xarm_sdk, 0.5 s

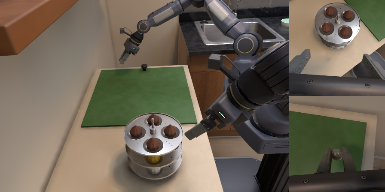R 677 -351 102, 61 17 -78, 27 -96 0, 21. L 381 369 283, 44 -36 -82, -64 -77 0, 110. Base. Camera 496 783 659, 5 -81 -58, -100 -2 -6
right.set_servo_cartesian([676.7, -350.9, 102.2, 179.9, -38.9, 15.7])
right.set_gripper_position(160)
left.set_servo_cartesian([381.2, 369.1, 283.3, -179.7, -34.9, -40.0])
left.set_gripper_position(850)
base.move(0.0, 0.0, 0.0)

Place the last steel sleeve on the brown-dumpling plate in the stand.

right.set_servo_cartesian([645.1, -230.6, 131.6, 180.5, -39.0, 21.1])
right.set_gripper_position(3)
left.set_servo_cartesian([381.3, 369.1, 283.4, -179.8, -35.0, -39.9])
base.move(-0.2, -0.1, 0.0)
